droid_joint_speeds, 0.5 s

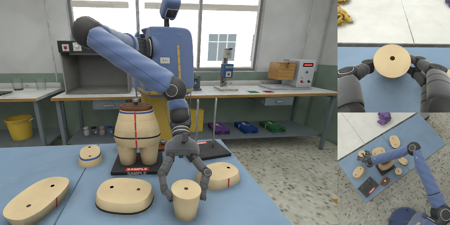R joints 98 34 -124 89 -45 -41 -110, 1035 -308 65, 72 -26 -64, -33 -94 0, 69, tips 0 -51 176, 15 41 178, -15 39 178. Torso joints 679. Base. Camera 1450 -513 445, -90 34 -29, 35 94 0

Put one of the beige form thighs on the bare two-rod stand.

[0.18, 0.04, 0.08, 0.22, -0.31, 0.02, 0.20, 0.66, 0.000, 0.000, 0.000, 0.000, 0.000, 0.000, 0.000, 0.000, 0.000, 0.001, 0.000, 0.000, 0.000]
